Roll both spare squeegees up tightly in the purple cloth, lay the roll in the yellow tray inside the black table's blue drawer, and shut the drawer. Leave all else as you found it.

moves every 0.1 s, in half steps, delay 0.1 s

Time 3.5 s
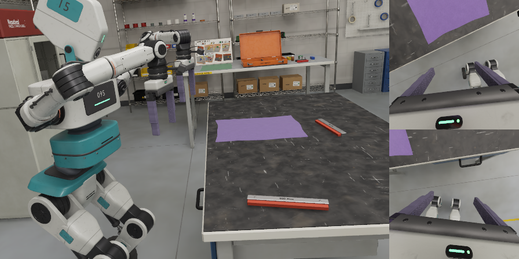C518 R463588518500600500467500406128e413533464 L482583611500600500467500405128e439520672

hold
R500496500 L500496500
R500482500e500482500 L500482500e500482500
R500466500e500464500 L500466500e500464500
R500454500e500456500 L500454500e500456500
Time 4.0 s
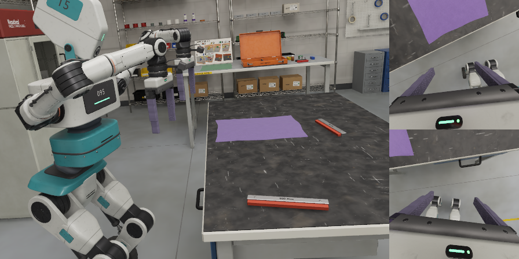C518 R463586518500600500467500406128e413531464 L482581611500600500467500405128e438518671

R500448500e499454502 L500448500e499456498
R500454500e499458502 L500454500e498458499
R500462500e500462500 L500462500e500460500
R500462500e500462500 L500462500e500460500
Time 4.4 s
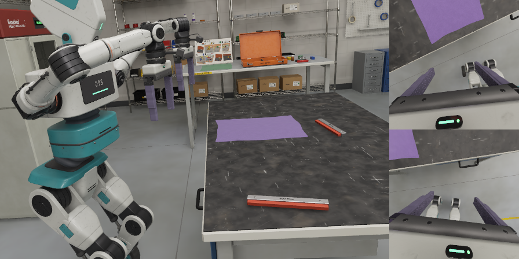C518 R463574518500600500467500406128e413521464 L482570611500600500467500406128e438508671

R500462500e500460500 L500462500e500462500
R500466500e501464498 L500466500e502464501
R500478500e501470496 L500478500e503468503
hold
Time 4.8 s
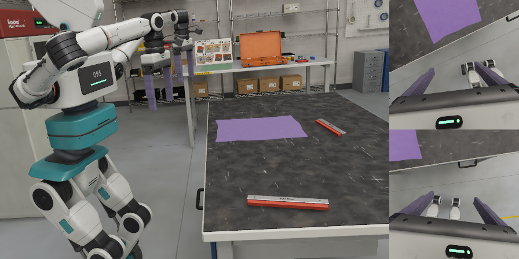C518 R463566518500600500467500406128e413513464 L483562611500600500467500405128e438500671

hold
hold
hold
hold
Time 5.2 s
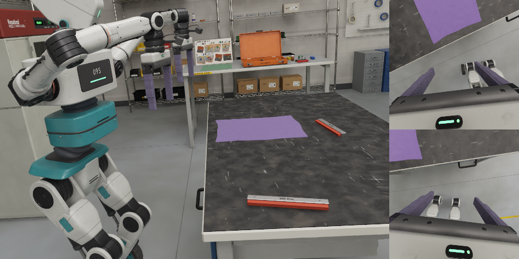C518 R463566518500600500467500406128e413511464 L483561611500600500467500405128e439498672

B502500502
B508500508
B518500519
L502502501 B529501531
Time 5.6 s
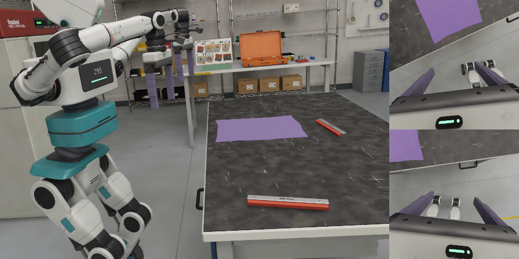C518 R466566519500600500469500405128e416511464 L484561612500600500469500405128e439498672

R504502501 B538502541
L501502502 B546502550
R501500502 B554502558
B559503564
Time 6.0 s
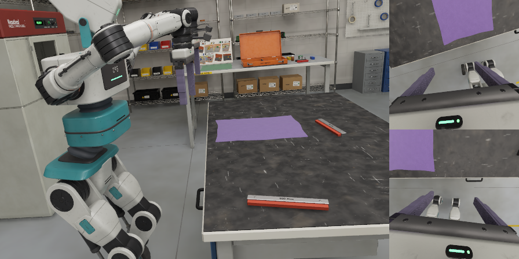C518 R490566529500600500482500402128e444511466 L494561623500600500482500402128e441498676

B563504568
B565505570
R499500502 L499500502 B565505570
B563504569
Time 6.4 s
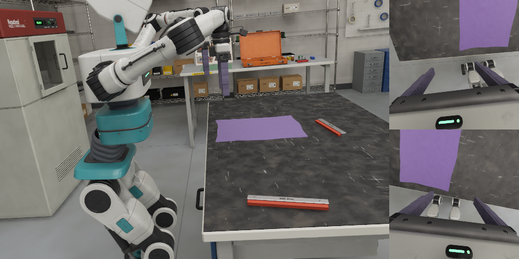C518 R523566550500600500503500400128e490511479 L508561643500600500503500400128e444498683

B560503565
B555503560
B549503553
B541502545
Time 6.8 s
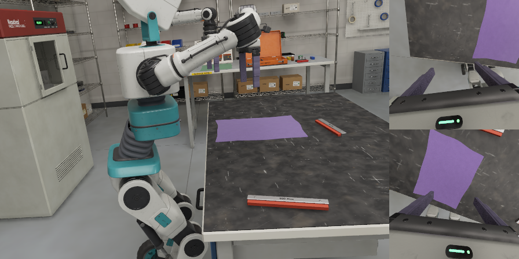C518 R550566575500600500523500403128e533511500 L516561663500600500523500403128e446498690

B532501535
R499498498 L499498498 B523501525
L501498498 B513500514
R499498498
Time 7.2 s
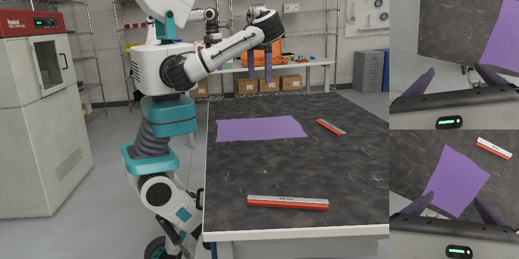C518 R561566590500600500532500405128e554511515 L519561674500600500533500405128e446498695

hold
L499498498
hold
R502502501
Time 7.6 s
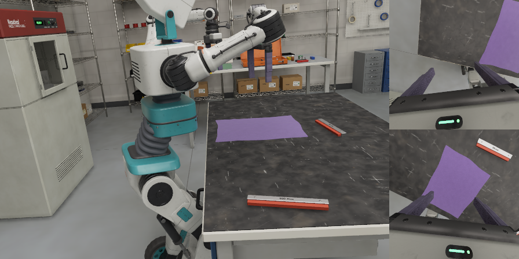C518 R561566590500600500532500405128e555511516 L519561674500600500533500405128e447498695

hold
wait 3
L499500502
L496502505500504500500
L493502509499506498500
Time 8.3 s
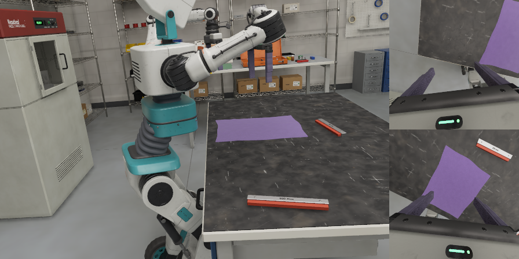C518 R561566590500600500532500405128e556511516 L519561674500600500532500405128e447498695

L493504510497508497500e484508506
L492504514497512497500e482506503
L489506516497514497500e478510506
L487510517497516495500e475518510
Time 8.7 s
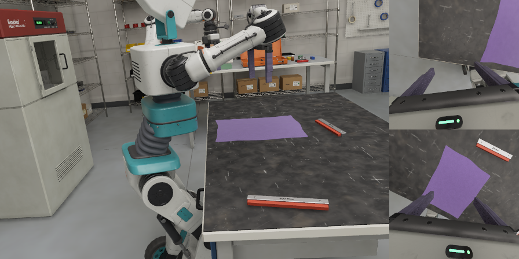C518 R561566590500600500532500405128e556511516 L517562677502600498525497403128e443500696

L486512519497520495500e472520511
L486514521496524493500e470524510
L488518522494526490500e466530511
L490524520495528488500e465538513
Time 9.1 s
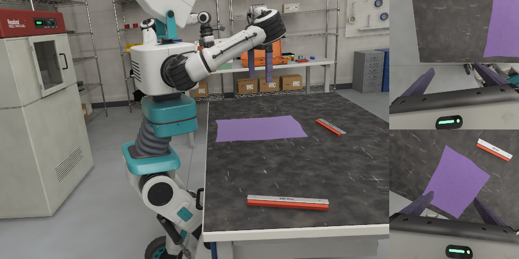C518 R561566590500600500532500405128e556511516 L514565681507600494508493401128e437504698

L494530521496530486500e467542514
L502536521497534482500e467548514
L512546518500538477500e467558514
L527556516502540471500e471568515
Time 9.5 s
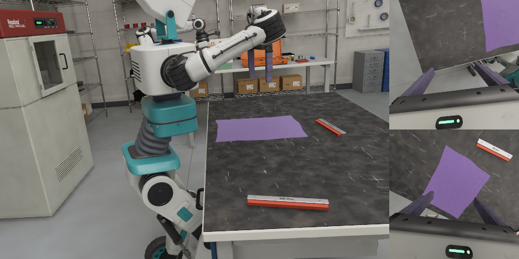C518 R561566590500600500532500405128e556511516 L514573686517598487482491402128e429514701

L542560512505540466500e477576514
L559562504509538461500e484582512
L574560494512538456500e495584509
L588554481516538450500e504586507
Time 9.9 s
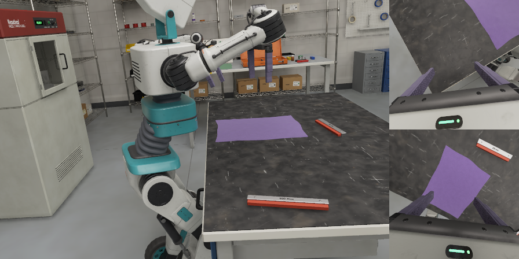C518 R561566590500600500532500405128e556511516 L525586687539591483452504412128e424531704

L599542463517540447500e513590504
L607526443520540441500e523588500
L613500423526542435500e528578497
L610474412529540431500e537568496
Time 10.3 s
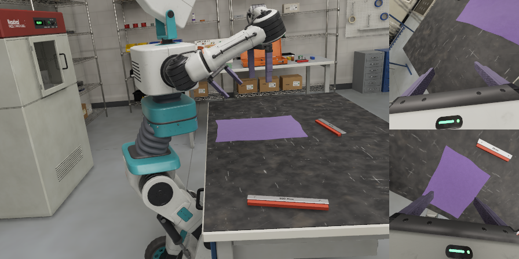C518 R561566590500600500532500405128e555511516 L547594677567571478437540434128e427551705

L605440413531536426500e543552495
L590410421532530422500e538536496
L569388432534524424500e535518499
L549378445532522428500e532502503
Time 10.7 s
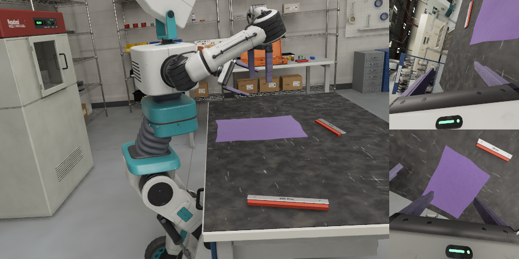C518 R561566590500600500532500405128e556511516 L568579659590532470459584465128e436563704

L529378456533522432500e528488506
L511386461536522437500e521478508
L496400462538524444500
L485420463541524451500
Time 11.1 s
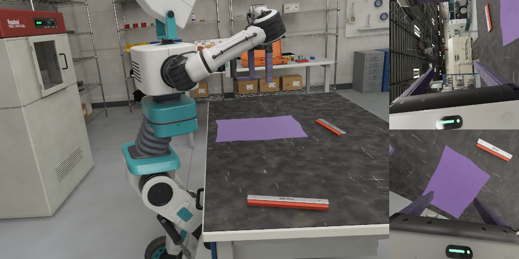C518 R561566590500600500532500405128e555511516 L573556649592498460498600491128e442561705

L477442463545526457500e513472506
L472468465549526464500e507472506
L469494469554526471500e505470505
L466514472556528476500e507468504
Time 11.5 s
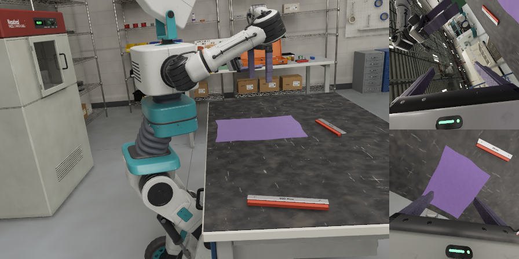C518 R561566590500600500532500405128e555511516 L569543641579487440532592522128e445555707

L467536478559528481500e507466504
L467554485563528484500
L466570487566530487500
L464580488567534490500e520474502
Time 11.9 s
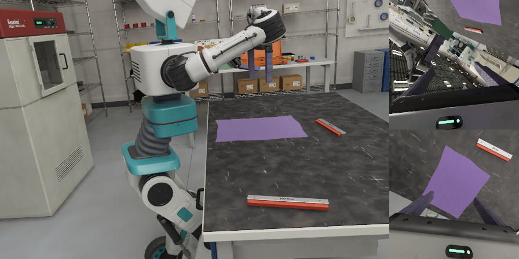C518 R561566590500600500532500405128e555511516 L560552636561512422555565553128e446548708

L462584494567536490500e527466501
L461586498567540490500e531468500
L461584506567542492500e535468495
L462578516564544493500e535464495
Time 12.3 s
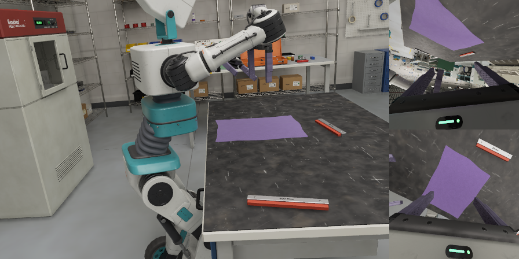C518 R561566590500600500533500405128e556511516 L552571634540549423576529558128e452542708

L463570527562546494500e540462492
L465562538559546496500e536462491
L468552549557542497500e530460490
L474540557552538500500e524460490
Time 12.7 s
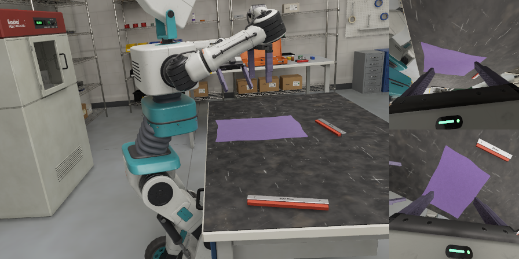C518 R561566590500600500532500405128e556511516 L544586642520580443594502535128e459534706

L477528562549534503500e524460488
L480518563545530504500e522464487
L484510564541526503500e518468488
L487504561536522504500e513470489
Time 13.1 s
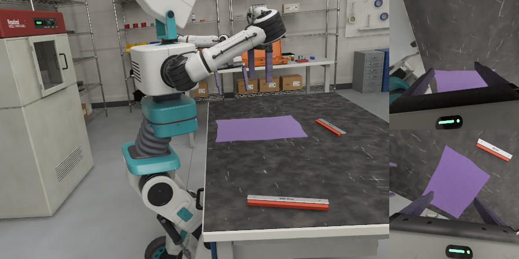C518 R561566590500600500532500405128e555511516 L539592656507596471599495510128e464525704

L487500553532518505500e511476491
L489496547526514505500e509478490
L493494540522512504500e507480491
L496494530515508504500e506484493
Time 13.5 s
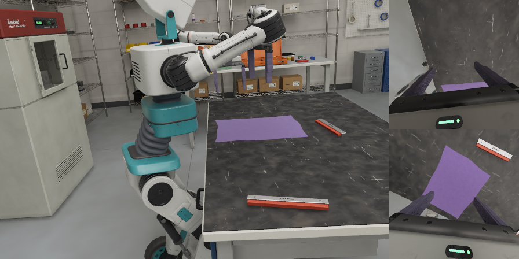C518 R561566590500600500532500405128e555511516 L537592666502600491600498497128e466520702

L497496520512506503500
L499498510
hold
hold
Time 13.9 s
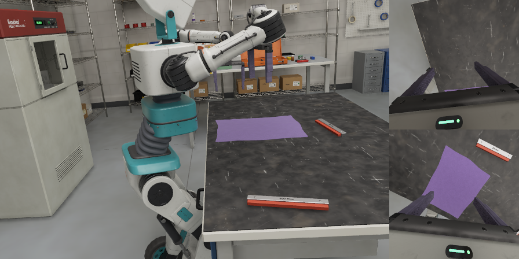C518 R561566590500600500532500405128e555511516 L536591671500600500600500492128e467517701

hold
R499502489500508500460
R497504472500518500460
R498508448500534500460
R496512424500550500500
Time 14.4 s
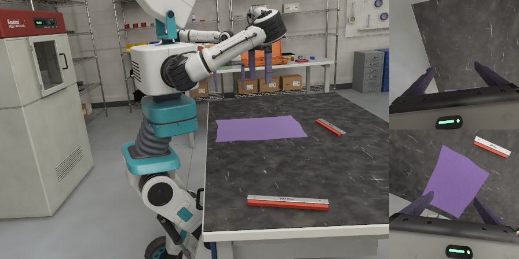C518 R561566587500600500526500403128e555511513 L536591671500600500600500492128e467517701

R494514409500560500500
R494516403499564502460
R494516403499564502471e472508407
R494516403499564502500e464508411
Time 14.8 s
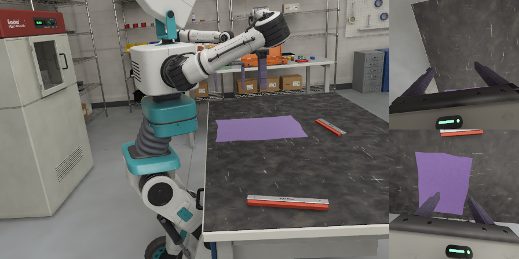C518 R560570568501600501483501402088e553513493 L536591671500600500600500492128e467517701

R494516403498566501500
R494516403498566501500
R493516405500564500500 L500498500
R494516403500564500500
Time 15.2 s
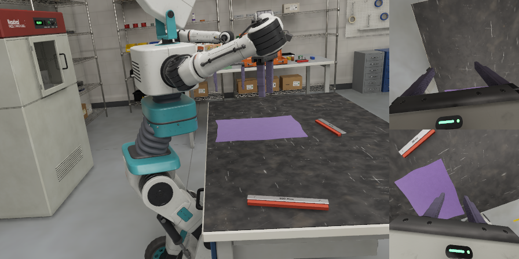C518 R558573546500600501437501422060e544517473 L536591671500600500600500492128e467517701

R494516403498564501500
R496516403498564501500
R496516403498564501500
R494516403498566501500
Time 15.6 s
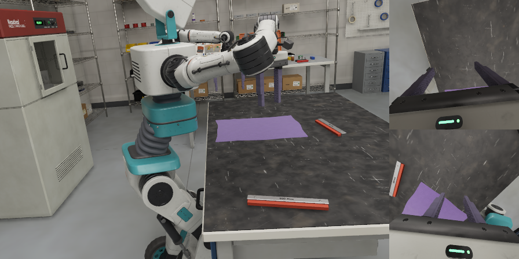C518 R557577525500600501408500462060e530527456 L536590671500600500600500492128e467517701

R493516405498566501500
R494516403497564503500
R494516403495562505500
R493516405494562507500
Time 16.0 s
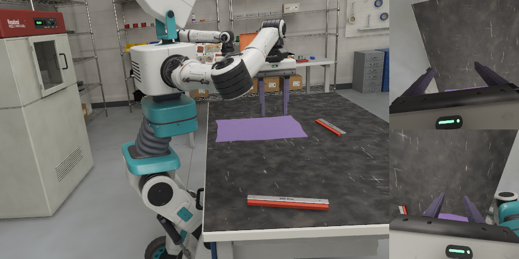C518 R555581503499600500401499512060e515538445 L536590671500600500600500492128e467517701

R494514415495556505500
R494512426495548505500
R495512428495548505500e460506489
R494514417495556505500e453496489
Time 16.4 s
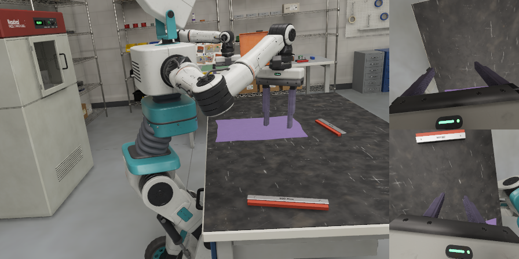C518 R554584484494600499415496553060e504546441 L536590671500600500600500492128e467517701

R493516407495562505500e451496490
R491516404495564505500e454498493
R493516407494562507500e462488494 L500500500
R493516405494562507500e468472497 Le500504500
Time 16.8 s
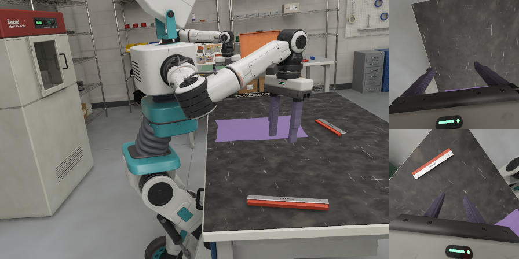C518 R552587464489599500448495585060e493545439 L536590671500600500600500492128e467517701

R493516405495564505500e471466498 Le500504500
R493516407493564504500e479462500
R494516411493560504500e491458502
R496512426495550503500e499464502
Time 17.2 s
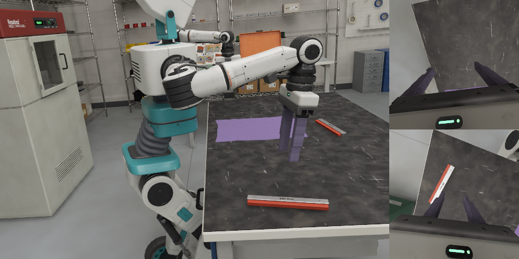C518 R550591443484599502495497600060e487538439 L536591671500600500600500492128e467518701

R499508446497538503500e503472503
R500506469498522501500e501482502
R502504486498508499500e499488502
R500500494498502499500
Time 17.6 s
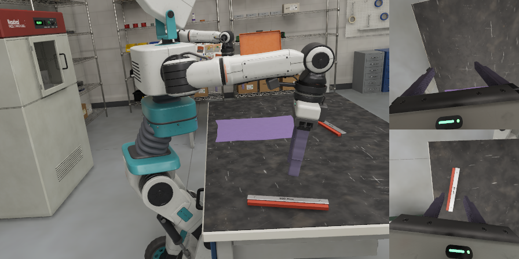C518 R549593430483598505525499597060e487532439 L536591671500600500600500492128e467518701

hold
hold
R498520501
R496542501
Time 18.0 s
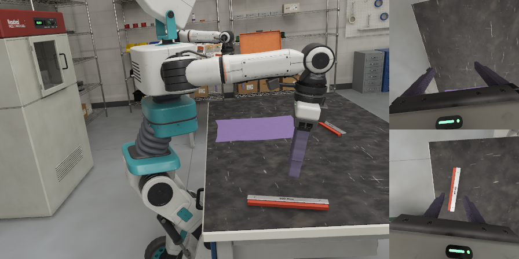C518 R549593429483598505527500596060e487531439 L536591671500600500600500492128e467518701

R492562500
R490572497
R490568499
R493556502
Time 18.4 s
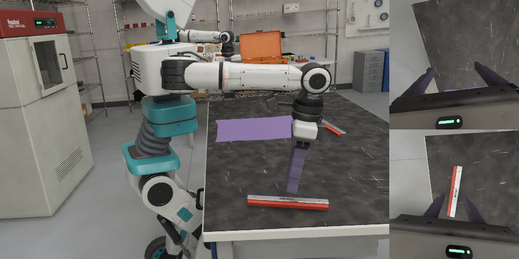C518 R548606429483598505526500596060e486531439 L536591671500600500600500492128e467518701

R493544502
R495534503501500498460e496506499
R498520499501500498460e496506499
R502506499500500500460e500504500
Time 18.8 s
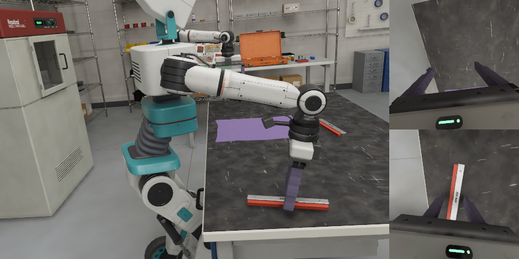C518 R546616430483598505526500596060e486531439 L536591671500600500600500492128e467518701

hold
hold
R500500500500500500460
hold
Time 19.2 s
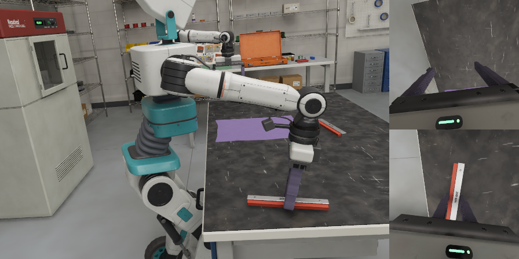C518 R547617430483598505526500597033e486532439 L536591671500600500600500492128e467518701

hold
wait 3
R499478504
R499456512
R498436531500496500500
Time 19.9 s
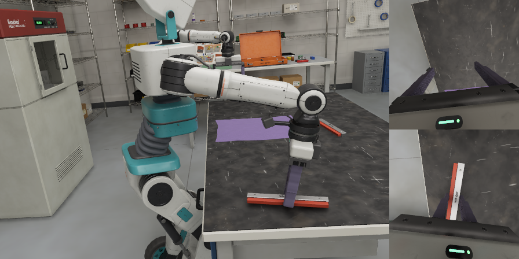C518 R546614430483598505526500596033e486532439 L536591671500600500600500492128e467518701

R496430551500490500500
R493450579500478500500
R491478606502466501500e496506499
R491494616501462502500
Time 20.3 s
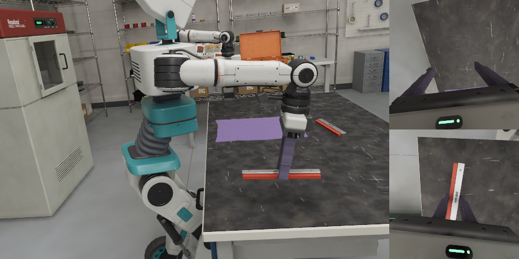C518 R545602444483599502514501599033e482529440 L536590671500600500600500492128e467518701

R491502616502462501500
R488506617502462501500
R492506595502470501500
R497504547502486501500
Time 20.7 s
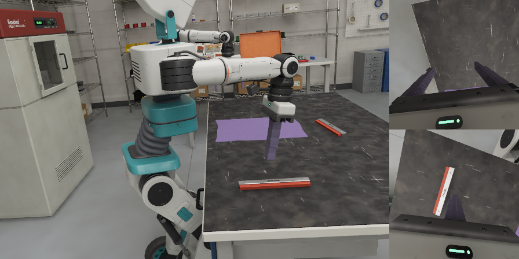C518 R543602469483599497485501599000e485531439 L536591671500600500600500492128e467517701

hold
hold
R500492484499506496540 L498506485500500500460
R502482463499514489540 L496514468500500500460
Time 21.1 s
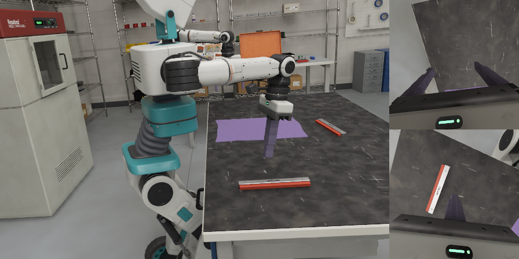C518 R543602472484599497482500598000e488531439 L536591671500600500600500492128e467517701

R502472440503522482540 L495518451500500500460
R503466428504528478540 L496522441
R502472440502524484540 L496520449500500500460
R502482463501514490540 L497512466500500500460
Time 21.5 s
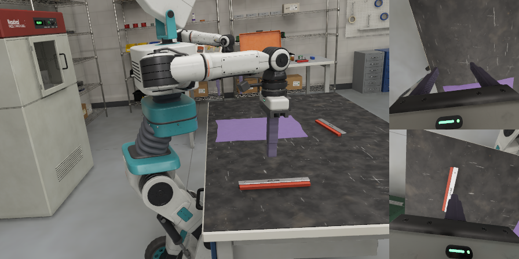C518 R543596459497600500500500600000e474528440 L535595660500600500600500492090e471517699

R503492482500506494540 L500506485500500500461
R501498496501502498540
R500500500500500500521 L500500500
hold
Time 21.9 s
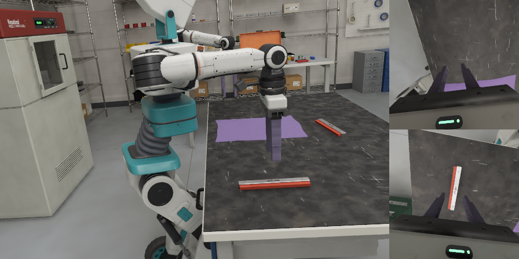C518 R544594456500600501504499600060e470528441 L535596657500600501600500492044e473517698

hold
hold
R500518500e502508499
R501540498
R501560498499502502500
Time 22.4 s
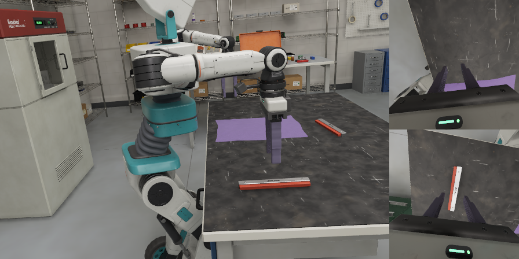C518 R544597456500600500504500600060e470528441 L535596657500600500600500492044e473517698

R499572498
R501566498
R501554498
R500544500e505508497
